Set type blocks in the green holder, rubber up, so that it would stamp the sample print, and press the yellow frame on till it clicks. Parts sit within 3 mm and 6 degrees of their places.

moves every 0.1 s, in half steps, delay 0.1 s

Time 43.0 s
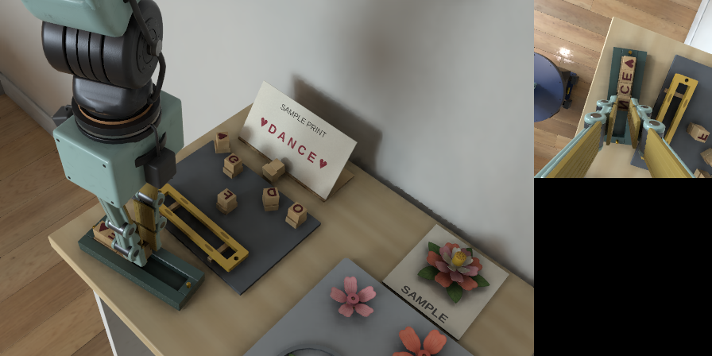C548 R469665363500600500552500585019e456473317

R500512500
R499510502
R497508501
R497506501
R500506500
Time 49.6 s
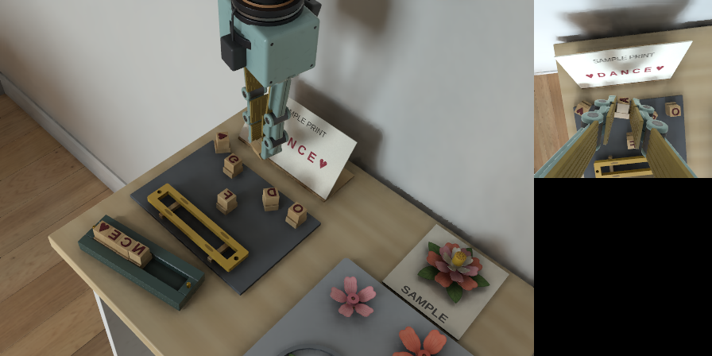C548 R510655409508600505551501414025e474489328

R473486497508524477500
R475490498507522479500
R477492497505522478500
R477492497505522478500
R477496498503522477500
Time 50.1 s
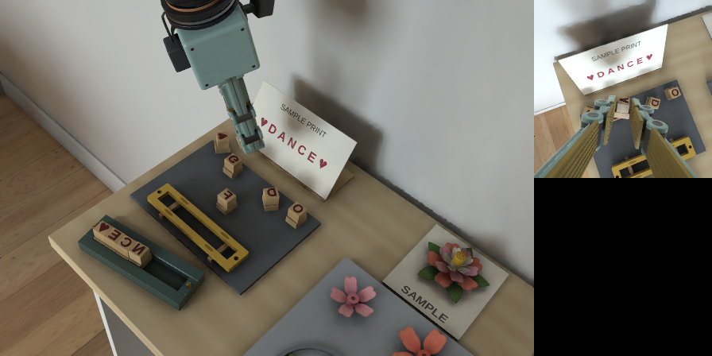C548 R503652408530595510528501404025e457482326

R475498498502524475500
R474502499503526473500
R471504500502528470500
R469508501501532468500
R466510502498534464500
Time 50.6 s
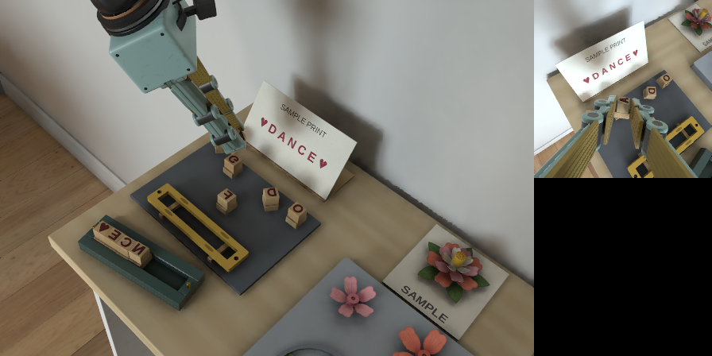C548 R495652408553585502503501400025e442487334

R468514503497534462500
R468520503495534463500
R469524501492534464500
R469526501489532465500
R469528501488532464500
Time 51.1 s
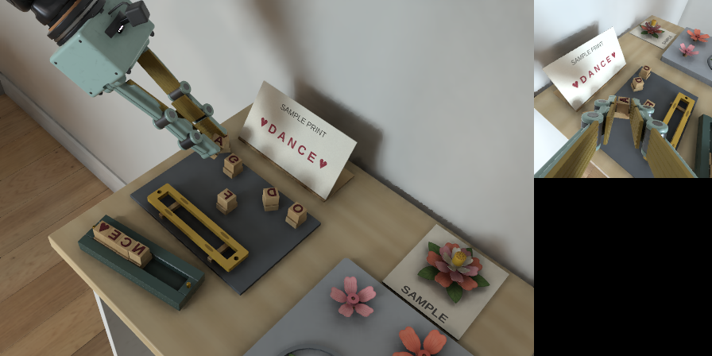C548 R486657408573565478471500404025e426510352

R471530502487532466500
R472534503486532468500
R478530501484528471500
R485522500487520479500
R490518498491512485500
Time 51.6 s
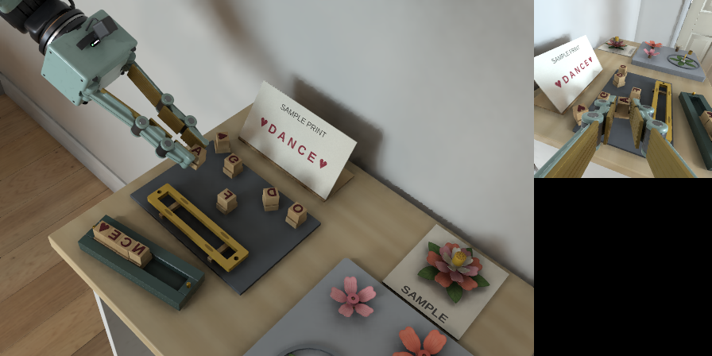C548 R480664409576544453448499415025e420539366

R495526498
R498530499
R501520498
R500506500
hold
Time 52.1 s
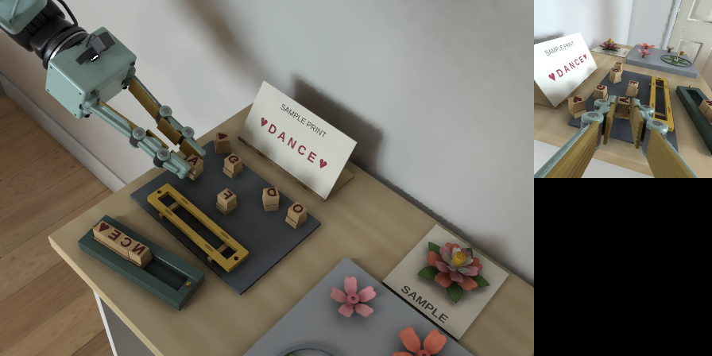C548 R479669409577539449445500416025e418551370

hold
R500500500
R500504500
R500508500
R500510500
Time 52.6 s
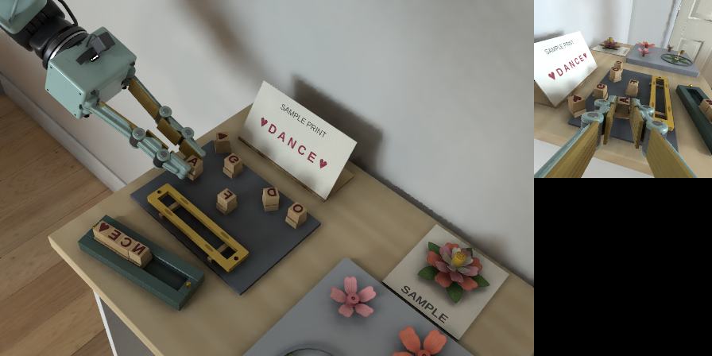C548 R479670409577540449445500416025e418552370

R500508500
R500506500
R500506500
R500506500
R500506500
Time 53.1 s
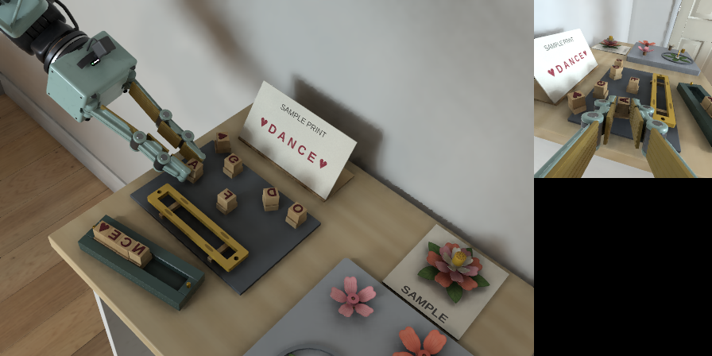C548 R479671409577539449445500416025e418553370

hold
R500500500
hold
hold
hold
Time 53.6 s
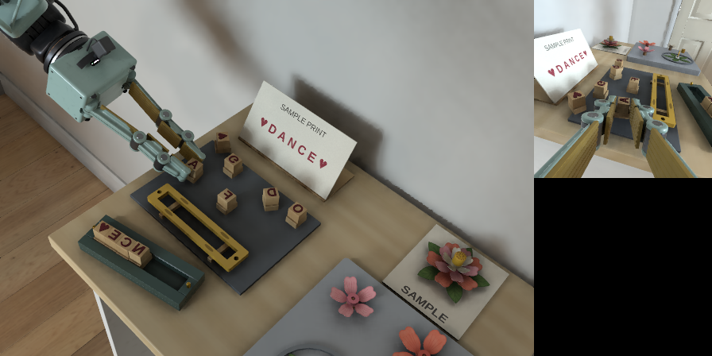C548 R479671409577539450445500416025e418553370

hold
hold
R500500500500500500513
hold
hold
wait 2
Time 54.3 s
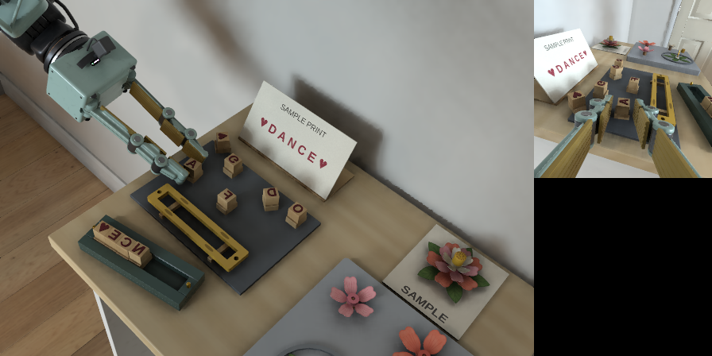C548 R479671409577539449445500416038e418553370

hold
R500498500
R500492500
R500488500501500503500
R501490498506500507500
R503488499512500516500
R503484497518500528500
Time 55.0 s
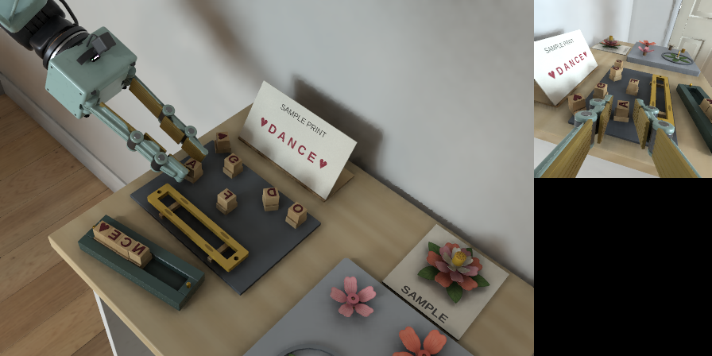C548 R479669409576542450445500416038e419549369

R504478495524502539500
R506478496527502543500
R507478499527502543500
R506482496526502544500
R507484494526502544500
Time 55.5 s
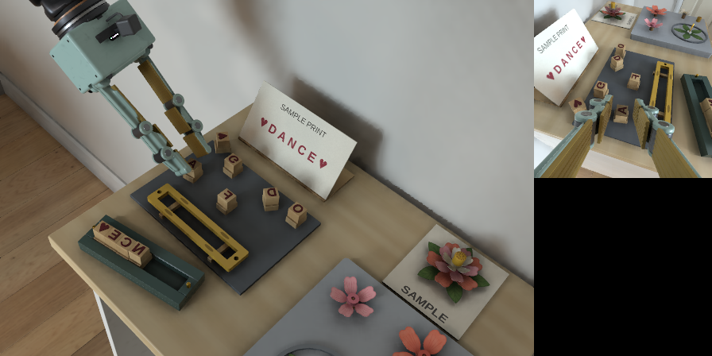C548 R480665408559571462446501416038e429520358

R509486495528502545500
R508488497528502545496
R509490495526502544500
R509492495526502544500
R511494494526502544500
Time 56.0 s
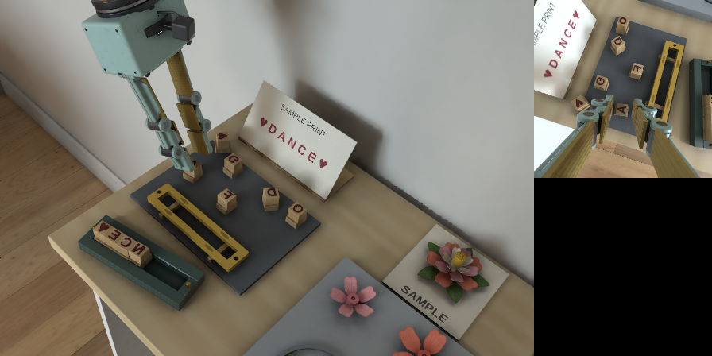C548 R482662407528594482445501416034e446497341

R511494494524500539500
R507498499517500530500
R504500500510502517500
R502500501505502509500
hold
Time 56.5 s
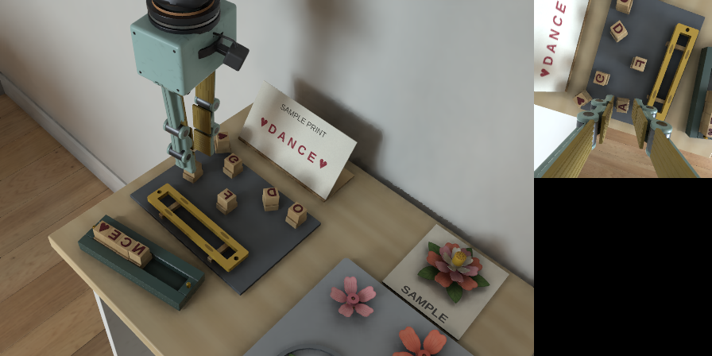C548 R484661406501600500445501417034e461488331

R501500498
hold
R500504500
R498516499
R498524499
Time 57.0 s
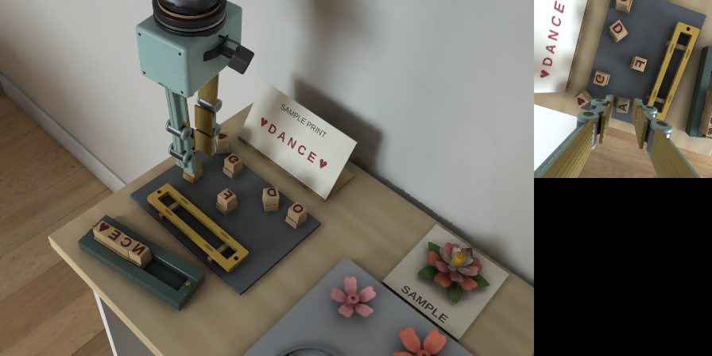C548 R484661406500600500445500417034e462488330

R500528500
R500526500
R500522500
R500512500500498500476
hold
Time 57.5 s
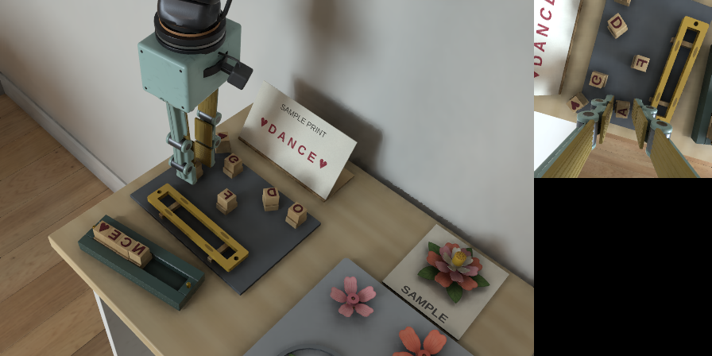C548 R484668406500600500445500417034e463492334

hold
hold
hold
hold
R500494500
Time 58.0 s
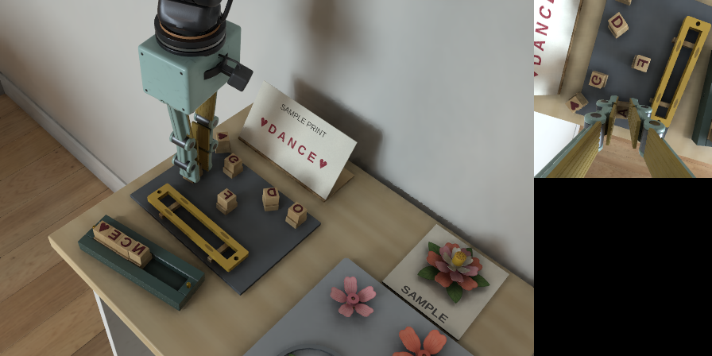C548 R484668406500600500445500416019e463492334

R500482500
R500464500
R498448499
R497448492
R494462478
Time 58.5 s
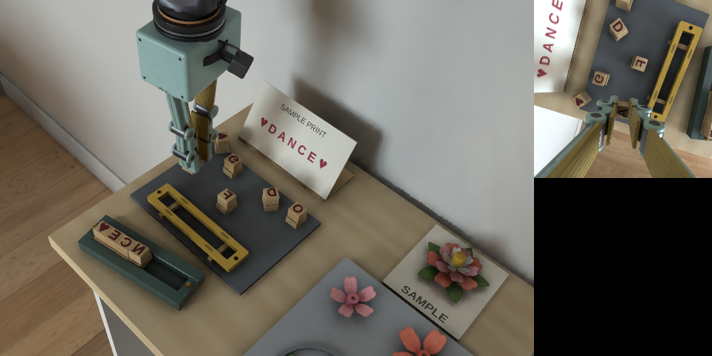C548 R484661406500600500445500416019e462488330

R490480454
R483492420
R477498394497498501500
R474498386
R473500388497498501500
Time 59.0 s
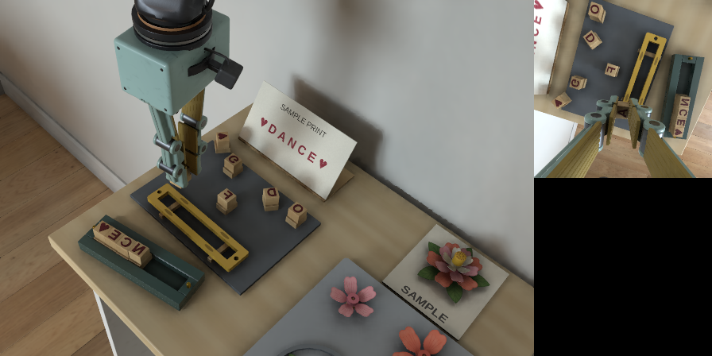C548 R480655389500600501446501416019e459476320

R473502388495498502500
R478502403
R486500433495498502500
R494506464
R498518486
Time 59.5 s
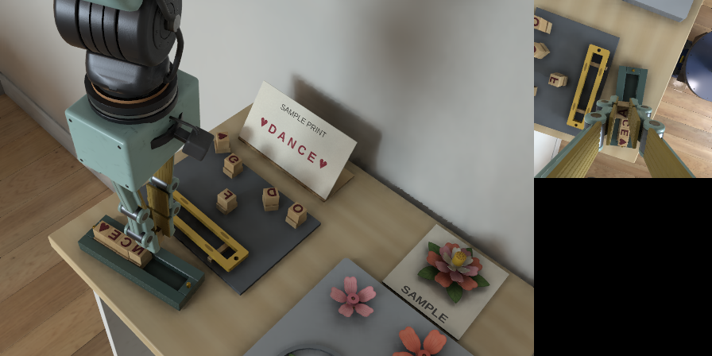C548 R474655362500600502448502415019e457466308

R501522498
hold
R500500500
hold
hold
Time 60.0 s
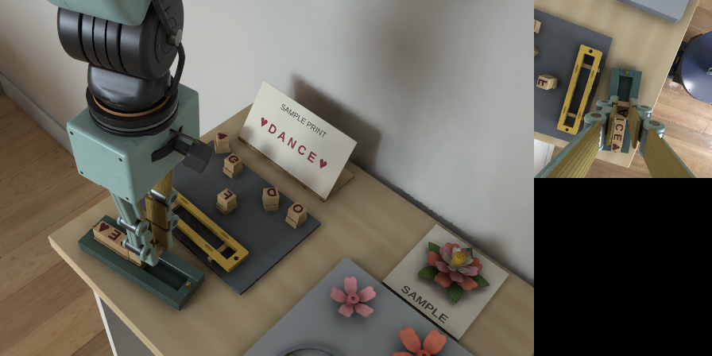C548 R473658360500600500448500415019e458468310

R500502500
R502506501
R502510501
R500510500
R500510500
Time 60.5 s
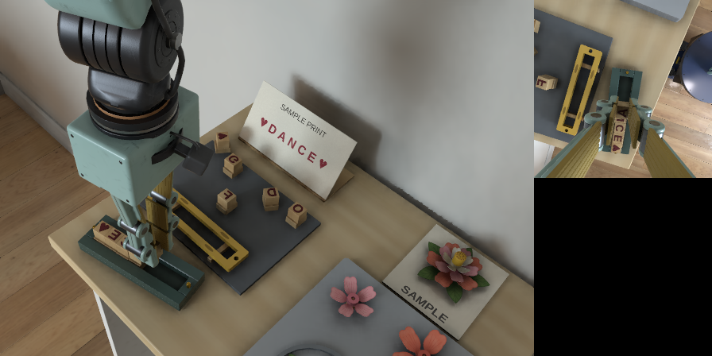C548 R474660360500600500448500415019e458469311

R500510500
R500510500
R500510500
R500512500
R500512500
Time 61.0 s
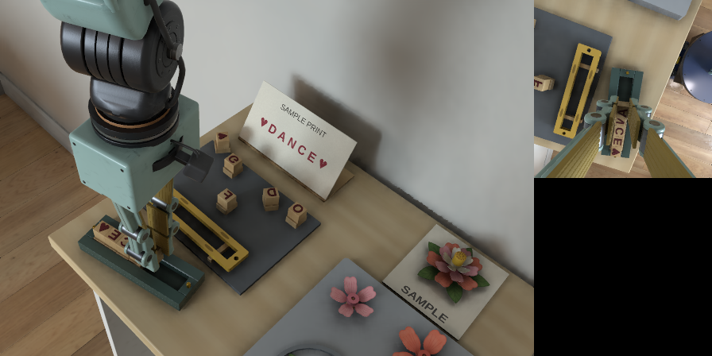C548 R474662360500600500448500415019e459471313

R500510500
R501510498
R500512500
R500512500
R497510501
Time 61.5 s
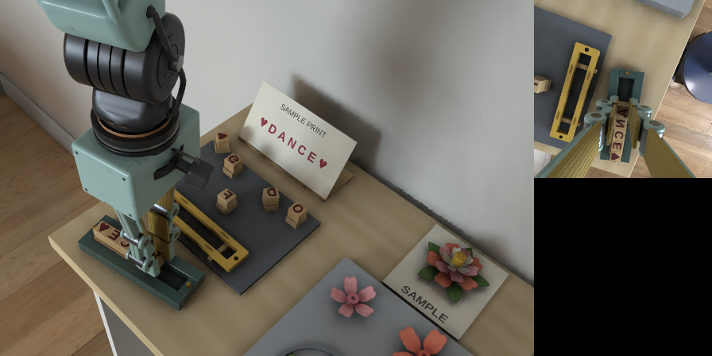C548 R474666360500600500448500415019e460473315

R497508501
R497506501
R500506500
R500500500
hold
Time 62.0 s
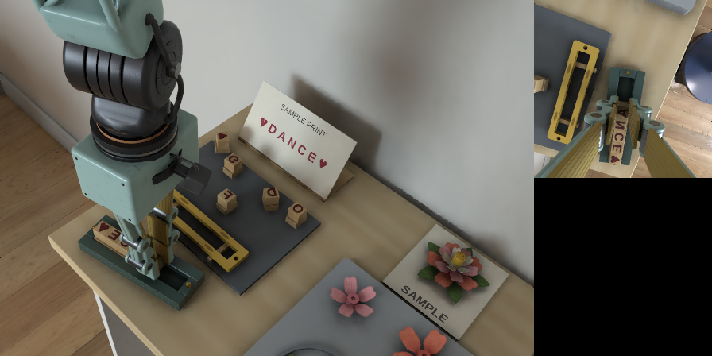C548 R473668361500600500448500415019e460474317

hold
hold
hold
hold
R500500500500500500513
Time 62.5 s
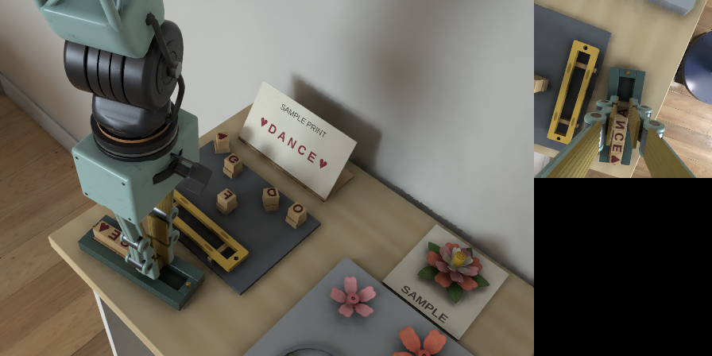C548 R473667361500600500448500415019e460474317

hold
hold
hold
R500498500
R500488500
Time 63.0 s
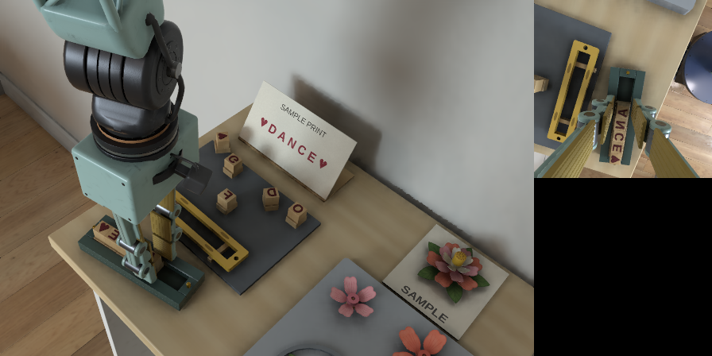C548 R473667361500600500448500415032e460474317

R500474500
R500456500
R502448501500500500497
R510462507500496500500
R524486519500488500500
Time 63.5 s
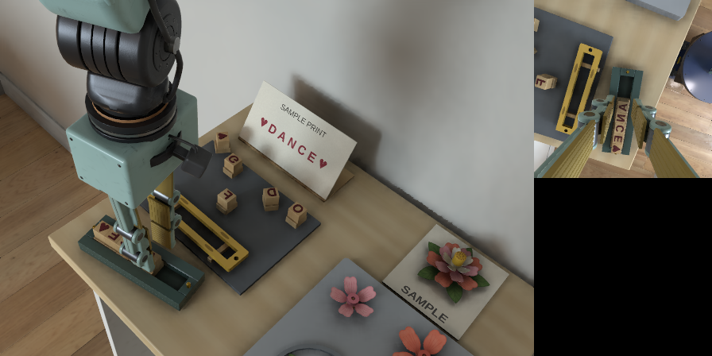C548 R474657361500600501448501415029e458467309

R550502540498474499500
R571502558498464499500
R581502564500460500500
R583502565500458500500
R583502565501458498500
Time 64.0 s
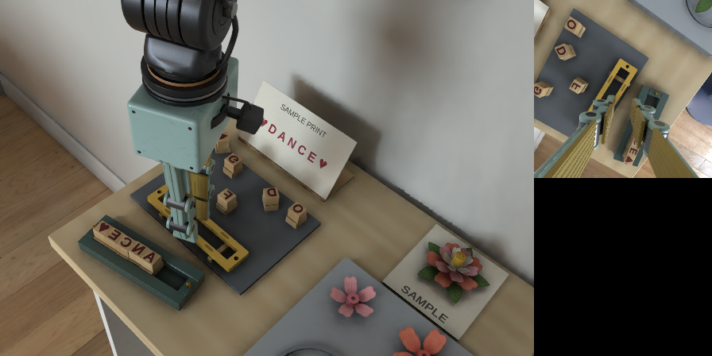C548 R490657374499600499475499403029e468475315

R585502566503458497500
R585502564503458497500
R582502562503460497500
R561504551503468497500
R537504530503480497500
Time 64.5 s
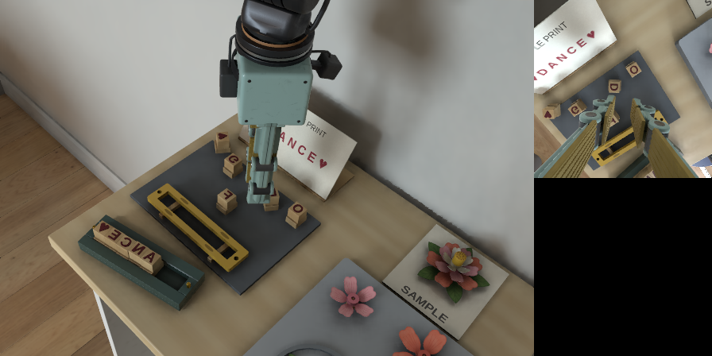C548 R511657390498600498511499401029e478484320

R518512514504492495500
R505522504
R500518500
hold
hold
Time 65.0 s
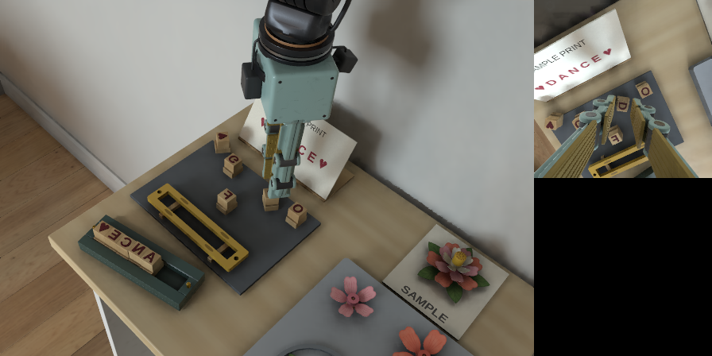C548 R516661394500600499520500402029e481488323

hold
R499510502
R499520502500504500500
R499528502
R500528500
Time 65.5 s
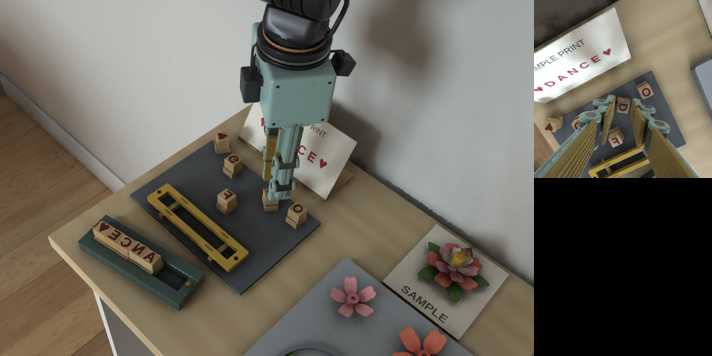C548 R516663394500600500519500402029e482489324

R500524500
R500516500500500500481
R500506500
hold
hold
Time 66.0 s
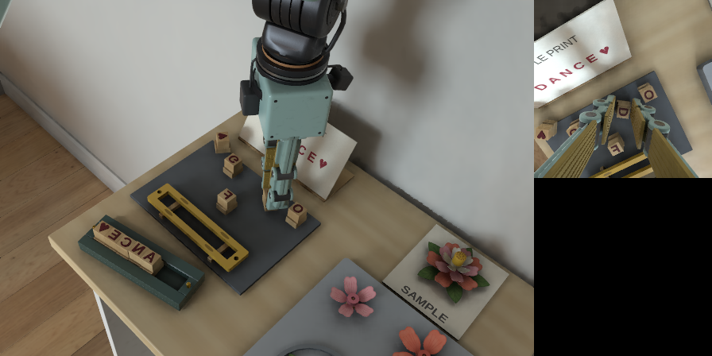C548 R516668394500600500518500402027e483493327

hold
hold
R500498500
R500486500
R500472500
R500454500
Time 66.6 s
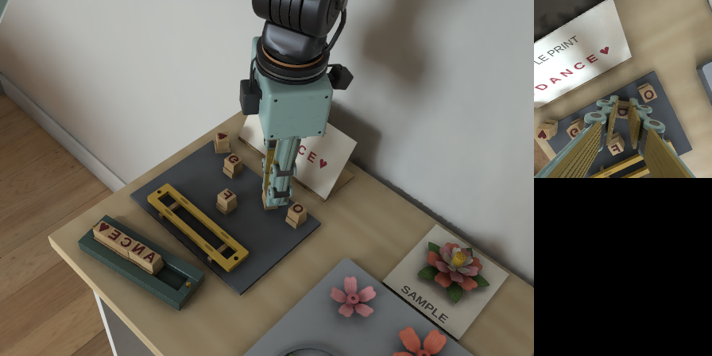C548 R516667394500600500518500402019e482492326

R499446497
R490454489500506500500
R477472479500514500500
R454490456497524501500
R435496439497534501500
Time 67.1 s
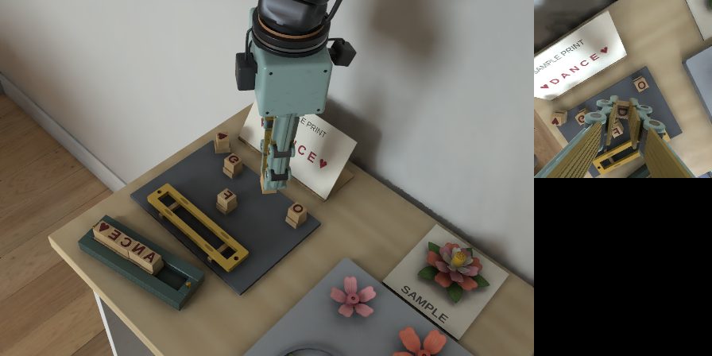C548 R512655391500600501511501401019e477482318

R426498430500540500500
R425498427499542502500
R427500428497540503500
R427502428496540505500
R427502428496540505500
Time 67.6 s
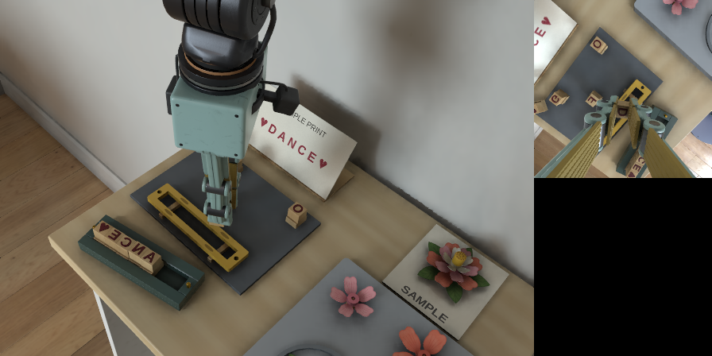C548 R494655373502600502476502403019e468472311

R431500432497538503500
R448500451497530503500
R467504470497518503500
R487514485496508505500
R497522497
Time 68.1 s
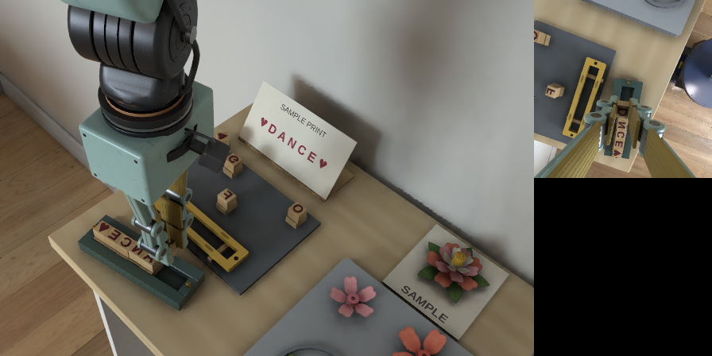C548 R478655358501600501448502414019e459466306

R502516501
hold
hold
hold
hold
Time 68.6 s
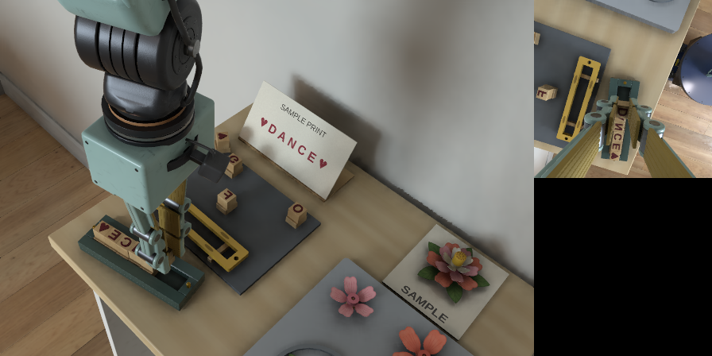C548 R478658357500600500447500415019e461468309

R501504503
R501508503
R502510501
R500510500
R500510500
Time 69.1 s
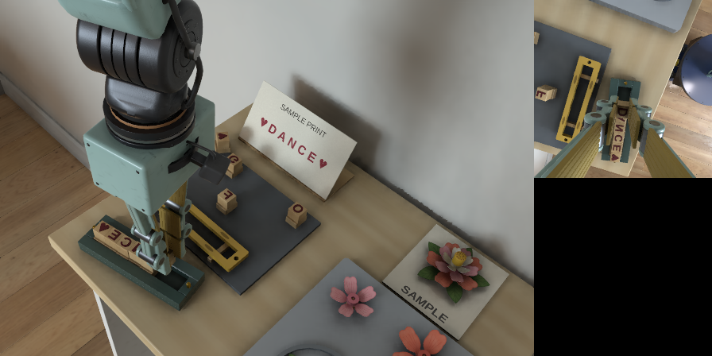C548 R478660358500600500447500415019e461469310

R500512500
R500512500
R500510500
R500510500
R500510500
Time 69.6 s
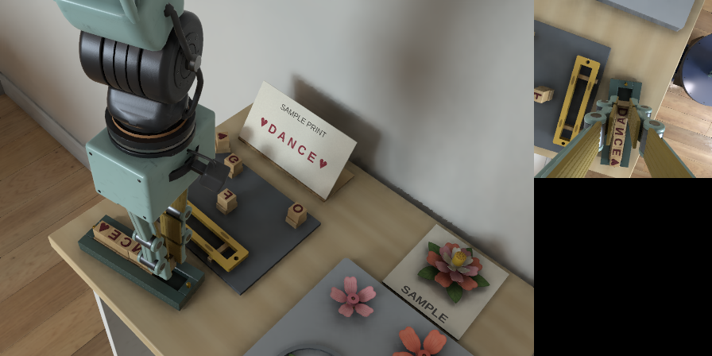C548 R478663358500600500447500415019e462471312

R500512500
R500512500
R500512500
R499510502
R497508501
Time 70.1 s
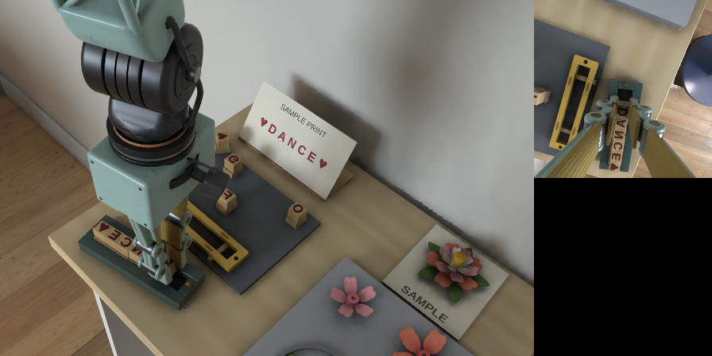C548 R478666358500600500447500415019e463473315

R497508501
R499506502
R500506500
R500500500
hold
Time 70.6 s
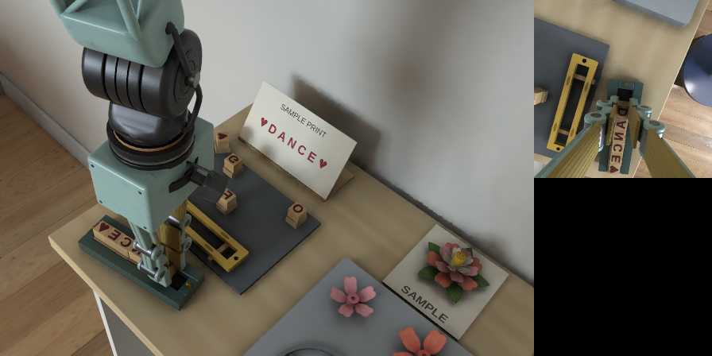C548 R478668358499600500447499415019e463474316

hold
hold
hold
hold
R500500500500500500513
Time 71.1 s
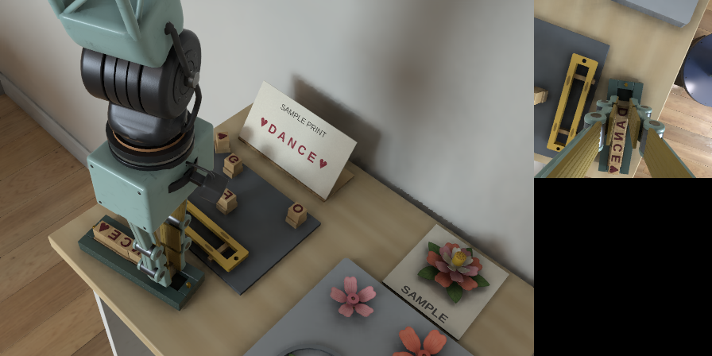C548 R478668358500600500447500415019e463474315

hold
hold
hold
hold
hold
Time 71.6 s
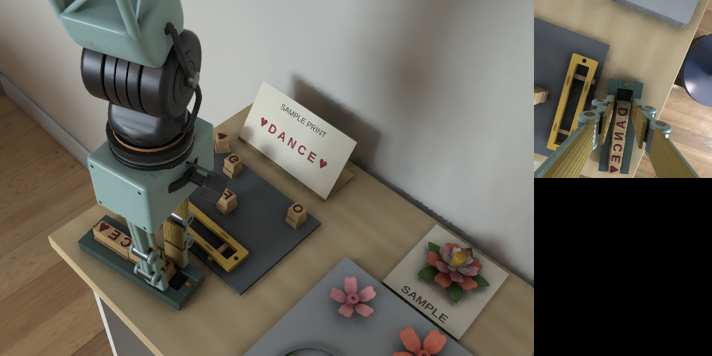C548 R478668358500600500447500415032e463474315

R500496500
R500482500
R500466500
R500450500
R502452505500496500503
R503472517500484500503
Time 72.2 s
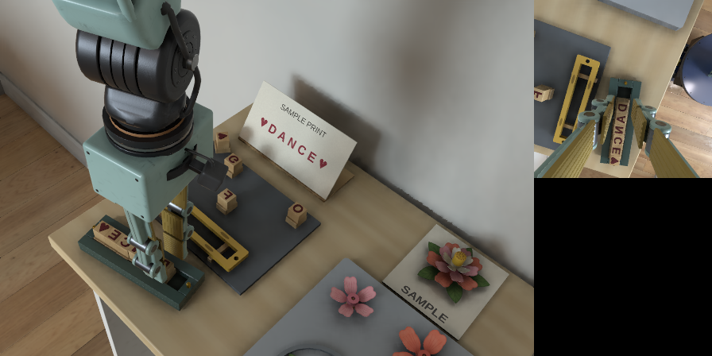C548 R478661358500600500447500415032e461469310

R508496536498464499503
R514504561498440499500
R518502578500424500500
R520500583500418500500
R519500585502418501500
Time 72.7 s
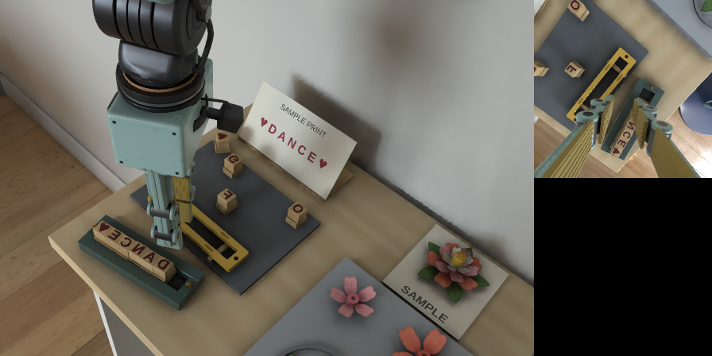C548 R481657373500600499496499400035e461473315

R519502585502418501500
R519502585503418499500
R519502585504418500500
R519500585504418500500
R519502585504420500500
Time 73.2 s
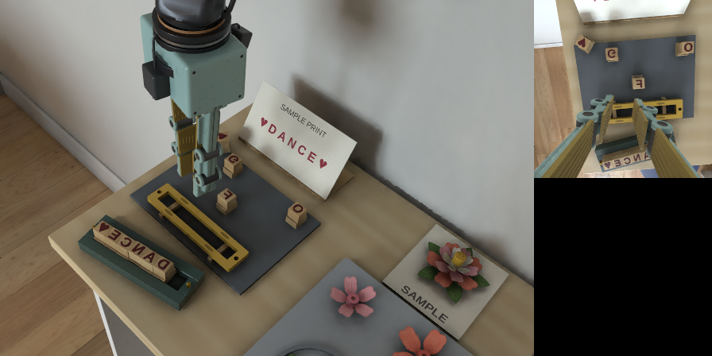C548 R487657396499600498568499427035e464483326

R517504584504420500500
R520506583504418500500
R520506583505418498500
R519508581505424498500
R515508559504444500500
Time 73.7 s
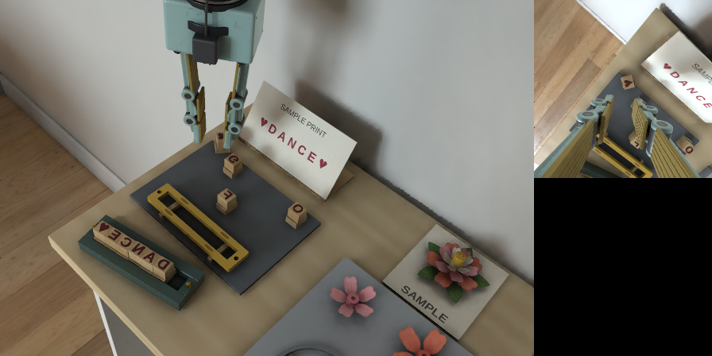C548 R491658417499600498599500489035e465494335

R510512537504464500500
R504516515505484498500
R500522504
hold
R501504498
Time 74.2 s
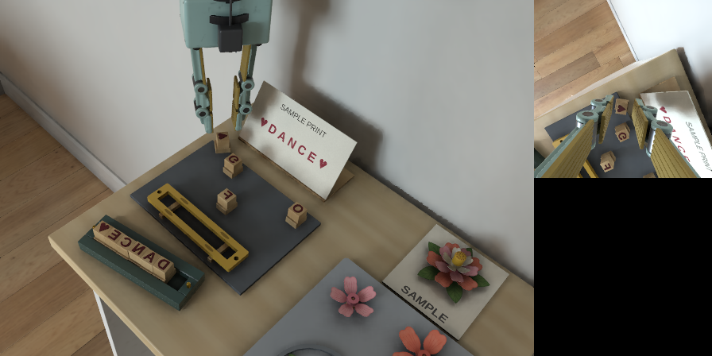C548 R494662426500600499598500520035e467501340

hold
hold
R499506497
R499510493
R500520496
